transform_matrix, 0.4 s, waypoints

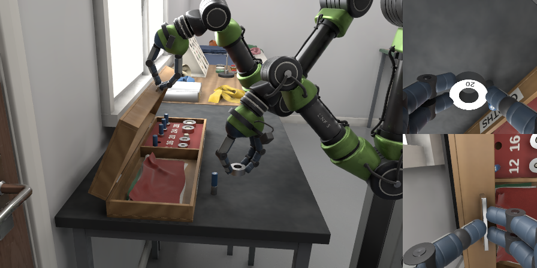R 634 33 245, 39 0 -92, -92 0 -39, 0, tips 0 7 140, 12 24 146, -12 24 146. L 411 219 91, 7 -12 -99, 87 49 0, 29, tips 0 24 145, 12 -22 146, -12 -23 147. Base. Camera 471 975 464, 3 -93 -36, -100 -5 3
right matrix: -0.004 -0.921 0.390 0.634 -1.000 0.004 -0.002 0.033 0.001 -0.390 -0.921 0.245; gripper: 0.000; thumb: 0.000 0.007 0.140; index: 0.012 0.024 0.146; middle: -0.012 0.024 0.146
left matrix: -0.488 0.870 0.068 0.411 0.862 0.493 -0.121 0.219 -0.139 0.000 -0.990 0.091; gripper: 0.029; thumb: 0.000 0.024 0.145; index: 0.012 -0.022 0.146; middle: -0.012 -0.023 0.147
base: 0.000 0.000 0.000

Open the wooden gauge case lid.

right matrix: -0.004 -0.962 0.272 0.658 -1.000 0.005 0.003 0.033 -0.005 -0.272 -0.962 0.247; thumb: 0.000 0.012 0.138; index: 0.012 0.015 0.144; middle: -0.012 0.014 0.144
left matrix: -0.491 0.868 0.068 0.411 0.860 0.496 -0.121 0.218 -0.139 0.000 -0.990 0.091; gripper: 0.015; thumb: 0.000 0.009 0.140; index: 0.012 -0.009 0.142; middle: -0.012 -0.011 0.143
